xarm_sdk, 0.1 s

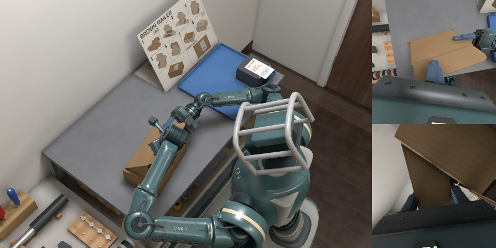R 462 -76 123, 24 94 -23, -69 0 -72, 69. L 426 48 241, 41 -23 -88, -50 -87 -1, 0. Base. Camera -81 859 1666, 27 -53 -80, -88 -47 2
right.set_servo_cartesian([462.4, -76.1, 123.1, -107.9, 40.8, -26.3])
right.set_gripper_position(532)
left.set_servo_cartesian([425.9, 47.5, 240.8, -179.5, -28.0, -30.0])
left.set_gripper_position(0)
base.move(0.0, 0.0, 0.0)

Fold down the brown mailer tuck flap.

right.set_servo_cartesian([462.3, -75.9, 123.3, -107.7, 40.5, -26.1])
right.set_gripper_position(484)
left.set_servo_cartesian([409.0, 46.2, 220.3, -179.9, -23.1, -23.3])
base.move(-0.1, -0.1, 0.0)
